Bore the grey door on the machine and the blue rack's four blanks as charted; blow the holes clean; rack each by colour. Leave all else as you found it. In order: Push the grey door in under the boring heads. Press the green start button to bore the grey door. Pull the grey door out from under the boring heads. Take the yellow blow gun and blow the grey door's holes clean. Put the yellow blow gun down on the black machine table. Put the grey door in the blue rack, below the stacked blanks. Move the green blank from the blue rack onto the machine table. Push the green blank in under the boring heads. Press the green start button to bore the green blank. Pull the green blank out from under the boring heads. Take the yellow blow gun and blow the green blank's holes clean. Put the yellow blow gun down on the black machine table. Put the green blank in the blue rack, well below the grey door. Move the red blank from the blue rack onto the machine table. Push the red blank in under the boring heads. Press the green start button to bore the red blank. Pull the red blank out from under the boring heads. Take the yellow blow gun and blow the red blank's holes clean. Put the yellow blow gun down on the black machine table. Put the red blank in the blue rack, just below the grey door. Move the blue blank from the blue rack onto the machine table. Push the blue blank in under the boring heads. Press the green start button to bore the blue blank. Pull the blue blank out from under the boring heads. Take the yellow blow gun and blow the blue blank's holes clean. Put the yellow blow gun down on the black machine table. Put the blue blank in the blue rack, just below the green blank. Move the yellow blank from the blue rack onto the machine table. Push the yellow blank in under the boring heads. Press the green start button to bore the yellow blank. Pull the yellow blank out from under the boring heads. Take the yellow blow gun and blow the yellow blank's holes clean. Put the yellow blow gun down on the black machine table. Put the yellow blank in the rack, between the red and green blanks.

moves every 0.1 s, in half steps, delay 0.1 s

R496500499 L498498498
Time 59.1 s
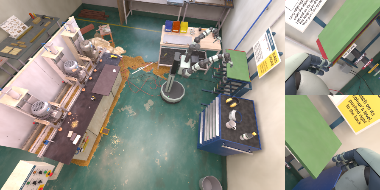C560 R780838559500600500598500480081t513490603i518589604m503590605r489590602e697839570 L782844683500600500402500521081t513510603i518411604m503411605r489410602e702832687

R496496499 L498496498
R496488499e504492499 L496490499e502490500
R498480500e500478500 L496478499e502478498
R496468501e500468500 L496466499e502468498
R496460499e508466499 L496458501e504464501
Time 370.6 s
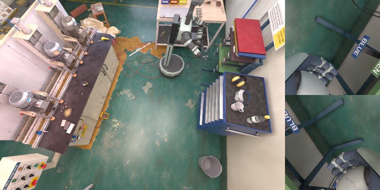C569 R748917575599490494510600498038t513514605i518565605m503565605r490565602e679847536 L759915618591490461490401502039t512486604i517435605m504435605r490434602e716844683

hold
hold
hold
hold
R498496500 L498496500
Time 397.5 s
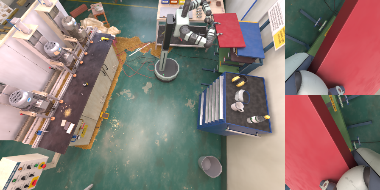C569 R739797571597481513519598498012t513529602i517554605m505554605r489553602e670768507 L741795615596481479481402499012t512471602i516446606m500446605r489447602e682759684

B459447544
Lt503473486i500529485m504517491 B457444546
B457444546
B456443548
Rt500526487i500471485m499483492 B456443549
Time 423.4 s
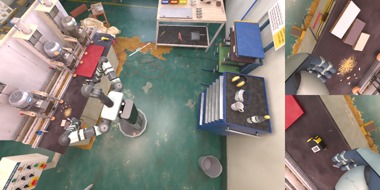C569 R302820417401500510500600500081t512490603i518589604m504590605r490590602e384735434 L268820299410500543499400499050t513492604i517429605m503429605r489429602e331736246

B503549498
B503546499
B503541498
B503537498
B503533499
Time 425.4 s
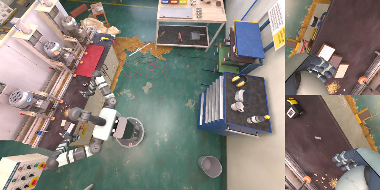C569 R291820380401500511500600500081t512490603i518589604m504590605r490590602e373735393 L257820262411500545500400500050t513492604i517429605m503429605r489429602e318736206

L497498482500498500500t500498500i500502500m500502500r500502500
L490498461500494502500t500495500i500505500m500505500r500505500
L483496434500488502500m500505500r500505500
L477496408500484502500t500495500i500505500m500505500r500505500
L471494395501482504500t500496500i500505500m500505500r500505500
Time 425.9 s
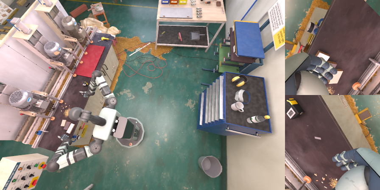C569 R291820380401500511500600500081t512490603i518589604m504590605r490590602e373735393 L253819252408499539501400500042t513488605i517433605m503434605r489433602e320737201

L470494387501480504500t500496500i500505500m500505500r500505500
L468494387501478504500t500496500i500505500m500505500r500505500
L468494389501480504500t500496500i500505500m500505500r500505500
L468494387501480504500t500496500i500505500m500505500r500505500e520510469
L470496389501480504500t500496500i500505500m500505500r500505500
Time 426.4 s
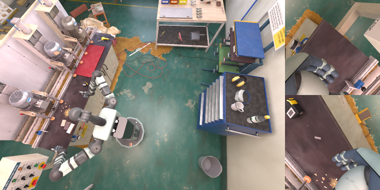C569 R291820380401500511500600500081t512490603i518589604m504590605r490590602e373735393 L244818220402496521504400500028t513482605i517441605m503442605r490441602e327739186

L469494391501480504500t500496500i500505500m500505500r500505500
L471494391501480504500t500495500i500505500m500505500r500505500
L471494395501480504500t500495500i500506500m500505500r500505500
L474494405501482504500t500495500i500506500m500505500r500505500
L482496428500486502500t499495500i500506500m500505500r500505500
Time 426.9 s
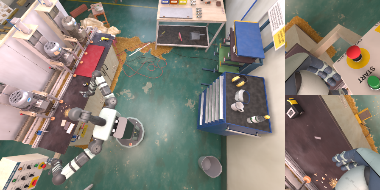C569 R291820380401500511500600500081t512490603i518589604m504590605r490590602e373735393 L235817190400492503508400500014t513476605i517449606m503449605r490449602e332744179

L487496453500490502500t499495500i500506500m500505500r500505500
L495496480t500495500i500506500m500505500r500505500
Lt500495500i500505500m500505500r500505500
L502496502t500495500
Lt500494500
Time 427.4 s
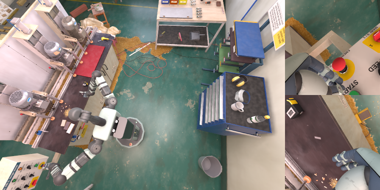C569 R291820380401500511500600500081t512490603i518589604m504590605r490590602e373735393 L232816181400491497509400500000t513469605i517457606m503456606r489456602e332746178

Lt501493498i500505499m500502499
L496496503t503478490i499513494m501507496
L486496504t503478490i499514494
L473494508t502485493i499509496m500504498
L463494509t502494498i500503499m499501500
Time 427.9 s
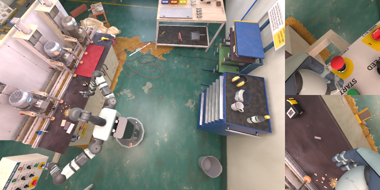C569 R291820380401500511500600500081t512490603i518589604m504590605r490590602e373735393 L229816181400491497509400500000t511464604i517460605m504460604r489457602e331746179

L455494512t501499499i501500500m499499500
L455494512
L455494512
L459494510m500501500
L471496508
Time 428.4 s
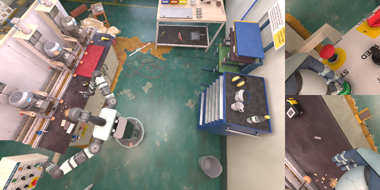C569 R291820380401500511500600500081t512490603i518589604m504590605r490590602e373735393 L217815185400491497509400500000t512465604i519458606m503459604r489458602e323750187

L479494507
Lt500497499
Lt502482492i498511495m500502500
Lt505468480i497520489m501506497
Lt507462472i496524485m501509495
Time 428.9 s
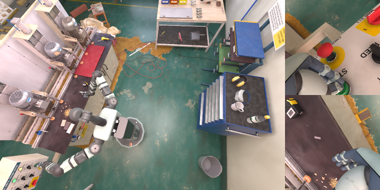C569 R292819379401500511500600500081t512490603i518589604m504590605r490590602e373735393 L215816185400492497508400500000t512463603i519459605m503462602r489458602e320752190

Lt507465475i495523486m501507496
L497488506t504482490i498509496m500497502r499492502
L506488503t501520507i501482504m497469509r499470504
L524490499t500550506i502456502m499447507r499459501e512482488
L546494496t500553504i502454500m498447507r500467499
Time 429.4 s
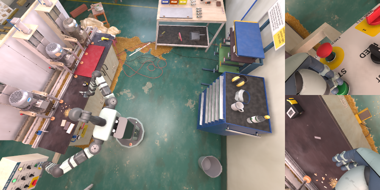C569 R291820380401500511500600500081t512490603i518589604m504590605r490590602e373735393 L216815184400491497509400500000t512455601i518456606m504464599r488439606e321751189

R506500501502498498500 L560498494498504498500t500547499i499464496m499461502r502483497
R514500498503492495500 L566502497493510495500m501485497r501490497
R524502497507484489500 L568506511487520492500
R532506498512476482500 L569510529482532486500
R538510499515470478500 L564512541477542481500
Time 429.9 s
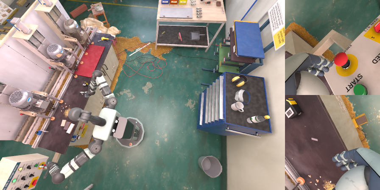C569 R294821379400506503506600504081t512490603i518589604m504590605r490590602e375734393 L232817186400497509504400507081t513509603i518411604m503411605r489411603e330744181

R540514500515468476500 L561514548473546478500t500501500
R542514498517466475500 L562516552471548478500
R542514496517464475500 L560516552471548478500
R544512496516464473500 L560514552471548478500e491458538
R544512496518464473500 L560514552473548478500e486460544
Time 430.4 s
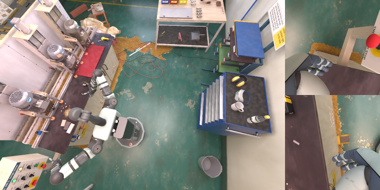C569 R305825377408530474524594524081t512490603i518589604m504590605r490590602e379727391 L249822200415523547493406534081t513511603i518411604m503410605r489410602e333734183

R542512496516466473500 L560516552473548478500e485464549
R540512496516466473500 L558514552473548478500e483468555
R538512495517464475500 L558514552471548478500
R540512494516464473500 L558514552471550478500
R540512494516466473500 L556516555473548480500
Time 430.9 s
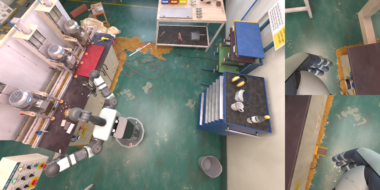C569 R317830375432556454534581549081t512490603i518589604m504590605r490590602e376720384 L266828215451554568497421561081t513511603i518411604m503410605r489410602e330724197

R541514492518466473500 L558516556473548478500
R541514490517464475500 L558516556471548478500
R539514490517464475500 L557516559471548478500
R537514493517468475500 L554516557473546480500
R533512491515470478500 L550514552477542481500
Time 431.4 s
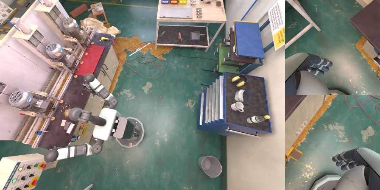C569 R329834373465578448531562572081t512490603i518589604m504590605r490590602e368716373 L283834231496578562515439578081t513511603i518411604m503410605r489410602e325719219

R527508492512476482500 L540512539482532484500
R518504496506484487500 L528508524489520491500
R510502497 L514502510494510497500
L505500503
hold
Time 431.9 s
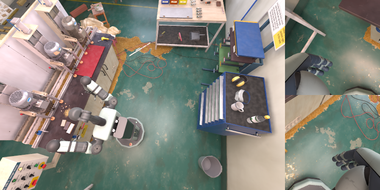C569 R334836372484585449526553580081t512490603i518589604m504590605r490590602e362716366 L291836238516585550527448581081t513511603i518411604m503410605r489410602e324719235

hold
R502498500502500500500
hold
hold
L500498500
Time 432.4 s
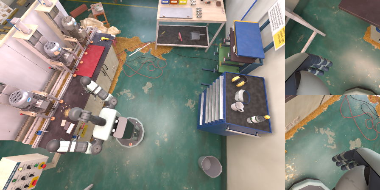C569 R334836372484585450526553581081t512490603i518589604m504590605r490590602e361716366 L291836238516585550526447581081t513511603i518411604m503410605r489410602e324719235

R502500500
hold
hold
hold
hold
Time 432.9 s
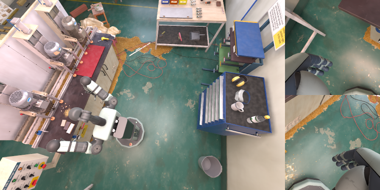C569 R334837372484585450526553581081t512490603i518589604m504590605r490590602e361716366 L290836238516585550526447581081t513511603i518411604m503410605r489410602e324719235

B501497500
B502493500
B502488501
B503483501
B504479501
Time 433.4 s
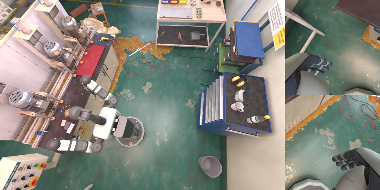C569 R334836374484585450526553581081t512490603i518589604m504590605r490590602e361716369 L290836240516585550526447581081t513511603i518411604m503410605r489410602e324719237

L505498503500500500500 B506475501
L502498502 B506471502
B507466502
B508463502
B509459502
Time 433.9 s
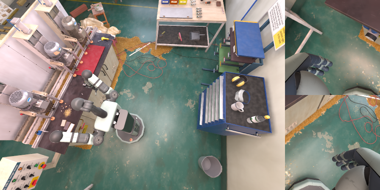C569 R334836391484585450526553581081t512490603i518589604m504590605r490590602e361716383 L291836257515585551526447581081t513511603i518411604m503410605r489410602e325719251

B509455503
R495500493500500500500 B509451504
R499498496 B511450504
B512447503
B513443502
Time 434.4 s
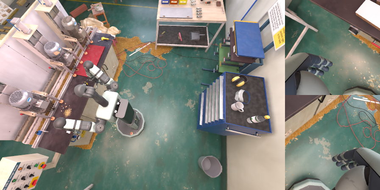C569 R332837416485585449525553581081t512490603i518589604m504590605r490590602e360716408 L292837281515585551525447581081t513511603i518411604m503410605r489410602e325719276

B513441503
B513440503
B514437504
B514436504
B514434504
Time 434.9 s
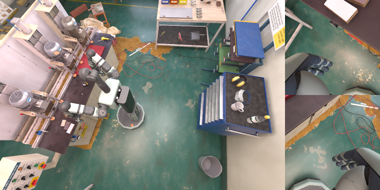C569 R332836446485585449524553581081t512490603i518589604m504590605r490590602e360716441 L293836311514585551524447581081t513511603i518411604m503410605r489410602e326719309

B514433503
B515432504
B515432504
B515431504
B515431504
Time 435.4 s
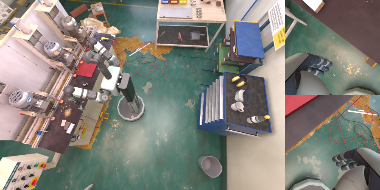C569 R330836487486585449523553582081t512490603i518589604m504590605r490590602e358716478 L293836351514585551523447582081t513511603i518411604m503410605r489410602e326719345

B515431504
B514432504
B514434504
B514434504
B514436504
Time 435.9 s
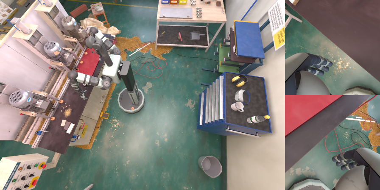C569 R328836524487585449521553582081t512490603i518589604m504590605r490590602e356716516 L293836388513585551521447582081t513511603i518411604m503410605r489410602e326719382

B513439503
B513439503
B513442503
B512444503
B511448503
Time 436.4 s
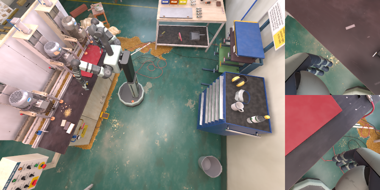C569 R325837557487585448520553582081t512490603i518589604m504590605r490590602e353716550 L291836420512585551520447583081t513511603i518411604m503410605r489410602e325719416

B511450503
B510455503
B509457503
B508461502
B507466502
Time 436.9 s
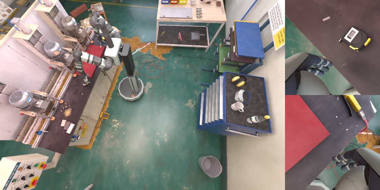C569 R323837580488585448519553582081t512490603i518589604m504590605r490590602e351716576 L291836443512585551519447583081t513511603i518411604m503410605r489410602e324719442

B507469502
B506473502
B505477501
B504482501
B503486501
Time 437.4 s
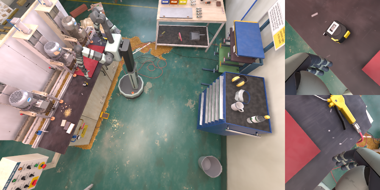C569 R321837596488585448519553583081t512490603i518589604m504590605r490590602e349716592 L290836459511585551519447583081t513511603i518411604m503410605r489410602e324719458

B502490500
hold
hold
hold
hold
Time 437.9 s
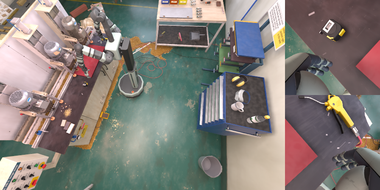C569 R321837600488585448519553583081t512490603i518589604m504590605r490590602e349716597 L290836463511585552519447583081t513511603i518411604m503410605r489410602e323719462

hold
hold
hold
R493508505 L491508505
R479520509 L477520509
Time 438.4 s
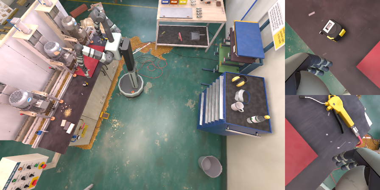C569 R321837600488585448519553583081t512490603i518589604m504590605r490590602e349716597 L289836463511585552519447583081t513511603i518411604m503410605r489410602e323719462

R458536516 L458534516
R443550522 L443548524
R435558527 L433556530
R439558527 L437556527
R454556519 L453552523
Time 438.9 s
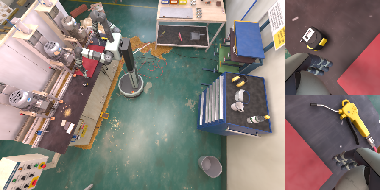C569 R306849606489585448519553583081t512490603i518589604m504590605r490590602e339728599 L275849469512585552519447583081t513511603i518411604m503410605r489410602e315732466

R471548508 L472546518
R485536496 L490536516
R494526485 L502526516
R496514474 L507514521
R496504470 L508506525
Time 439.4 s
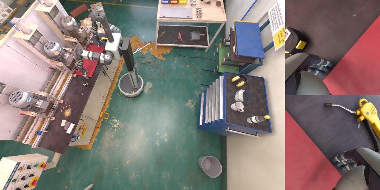C569 R300860607488585448519553583081t512490603i518589604m504590605r490590602e333742599 L269859474512585552519447583081t513511603i518411604m503410605r489410602e310745469

R496502470 L508500527
R498502468 L510500531i500501501
R501502465 L516500528m500504501
R509502466i499494502m499494502r500496501 L522500525i500507503m500508502r501505502
R524502466i499490504m499490503r500493502 L533500520506502497500i499510504m500511503r500508503
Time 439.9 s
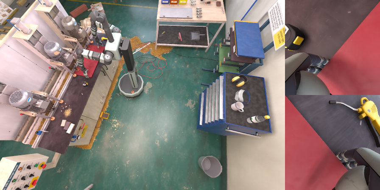C569 R299860602488587451519550584081t512490603i519597601m504598602r490596600e331741595 L271859478510586549519450584081t513511603i518403601m504402603r490403600e310745472

R538502466i499488505m498488504r499490503 L549500515i499512505m499513504r500510503
R554502464i498486506m498485505r499489503 L564500509i498514505m499515504r499512503
R561502461i498484506m498484505r499487504 L570498508i498516506m499517504r500513504
R563502461i498483506m498482504r500487504 L570500510i498517506m499518504r500513504
R561502459490502501500i499482506m498481504r500486504 L568500511508502497500i499518506m500520503r500514504
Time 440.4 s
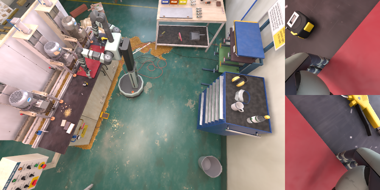C569 R312860599489587452519549585081t512490603i518596601m504597604r489595600e333738596 L283859475511587549519450585081t513511603i518404601m503403603r489405600e312740472

R561502457i499482506m498481503r500486504 L570500512i499519506m500520503r500515504
R561502457i499481506m498480503 L572500512i499519506m500521503r500515504e504490501
R562502455i499480506m499479503r501486503 L575498514i499520506m500522503r500515504
R560502455r501486503 L575498514i499521506m500522502r501516503
R558502455i500480506m499479502r501486503 L571500516i499521506m500523502
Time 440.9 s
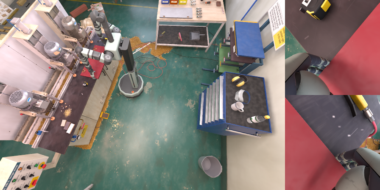C569 R329860596489588453519548585081t512490603i517593603m503594605r489592601e335736598 L299859471511587548520451585081t513511603i518407603m503406604r489407601e313736471

R554500454i500480506m499479502r501486503 L565500519i499521505r501515503
R539500458i500479505m499478501 L554498523i499521505m500523501r501515503
R523502460m499477501r502485503 L538498525i499522505
R511502462i499478505 L524500529m500524501
R503500463i499479505m500478501 Li500523505
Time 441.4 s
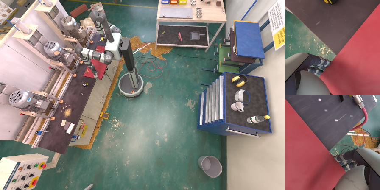C569 R340860594489588453519548585081t512490603i518590604m503591605r490590602e335737600 L310859468511587547520452585081t513511603i517408603m503407605r490409602e314735470

Lm500524501r500515503
Ri499479505 Li500524505m500525501r500516503
R495500466t500506501i499489503m500488501r500493502 L513500533
R496500472i500496501m501496501r500498501 L512500527i499525505m500526501
R497500480t500511502i500494502m501495501r500498501 L509500519r501516504
R502502498t500508502r500496501 L505500505m501525500
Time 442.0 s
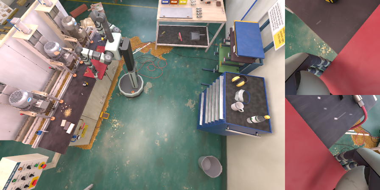C569 R341860593489587452519549585081t512494604i518594602m503594604r490593601e335737600 L311859468511587548520451585081t513511603i518410604m503410605r489411602e314735469

R506500513m500490503 L501496492m501521500r501511502
R507486521 L498482486i500515502m501516500r500506501
R506470525496498503500 L497468482i501508501m500509500
R500456528501488504500t500501500i499496501m500496500r500498500 L497454480508498499500i501501500m500501500r499489498
R490452528507472507500t500502500i499497501 L493448481512494500500i501486498m500484500r500487497
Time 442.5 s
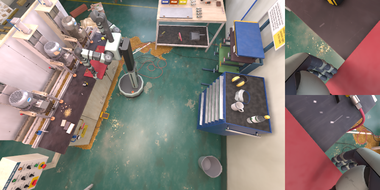C569 R341857598488585449518552583072t512502606i518586605m503587606r490589602e340733606 L310856464512585551519448583067t513511603i517430608m504431606r490424605e315732463

R476464530518452510500t500504500i500497501m500498500 L490460485520490501500i500482496m500481499r500489497
R465482535524434513500t500495499i500498500m500499500r500497500 L488478490526486500500m500484499
R455494541527424516500t500494498i500499499m500496499r500495500 L484488490531484502500i500493498
R454498543527420518500i500500499m500496500r500495500 L482490490531484502500r500499500
R457500542527420518500i500503499m500497500r500496500 L485488494531484502500
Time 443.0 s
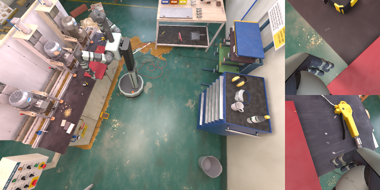C569 R334850608502592461470537588069t512501605i517580607m503584605r490585602e344726604 L306846461505573568512432572081t513511603i518415605m504412605r490411602e322725446

R458500544529420518500e513516533 L487488496531484502500
R460500544529418518500e518522540 L487490494531484502500
R462500544529416518500t501512501i500501500m500496500 L485492492533484501500
R468498543525416517500t501528499i500492501m500492500 L485492494531484502500
R476498544518416514500t500497500i500505498m500501500 L487492496529484502500
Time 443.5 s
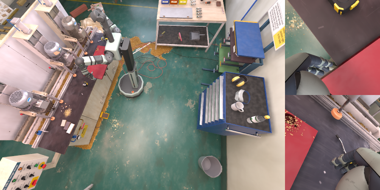C569 R322850621505599490412509546066t513501605i517579607m503580605r490581602e349731615 L301843460493550586504414550081t513511603i518411604m504411605r490410602e328730427

R491498548509414509500i500505498 L489492495526486500500
R501496548505412505500t500486500i500506499m500504500 L490492497522488501500
R507496550503410504500t500496499i500498499m500499500r500497500 L490492497522488501500
R507496548500412500500t500497500i500498500m500501500r499500500 L490494497522488501500
R507496548500410500500m500501500 L489494495522488501500
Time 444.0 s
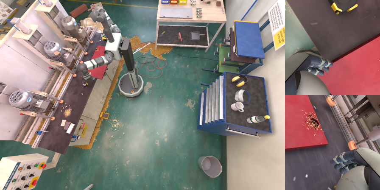C569 R318850633500600500403500476068t513500605i517582606m503580605r490581602e356740626 L297840459482530594500405531081t513511603i518411604m504411605r490410602e333737414

R509496547500412500500t500498500r500501500 L489494495523488503500
R508498545500416500500 L492494497523488503500
R508498543500422500500 L494494497520490501500
R509496535502442500500 L496494499514492500500
R508496525502464500500 L496496499510494501500
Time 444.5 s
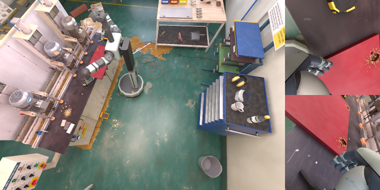C569 R320850646500600499458499409070t513498605i517580606m503581605r489581602e360761633 L293838458470508595499400508081t513511603i518411604m504411605r490410602e339745406

R504496512502482500500
hold
R499496496500500500500
hold
hold
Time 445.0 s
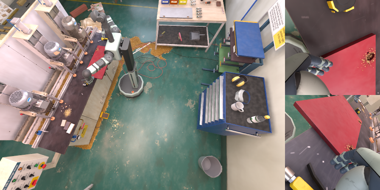C569 R321849650500600500474500403070t513498605i517580606m503581605r490581602e362767635 L292837458468504595499400503081t513511603i518411604m504411605r490410602e340747404

R504500499
hold
R504504497
R504512497
R503524495
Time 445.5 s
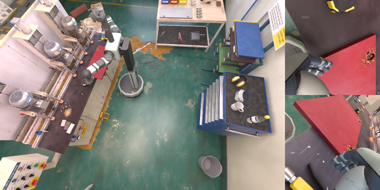C569 R321850650500600500474500404070t513498605i517580606m503581605r490581602e362768635 L292837458468504595499400503081t513511603i518411604m504411605r490410602e340747404

R505538493
R505546493
R505548495
R504540497
R504532497
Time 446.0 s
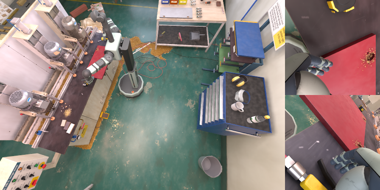C569 R321860649500600500474500404070t513498605i517580606m503581605r490581602e362775634 L292837458468504595499400503081t513511603i518411604m504411605r490410602e340747404

R502522498
R502514498
R502506498
hold
hold
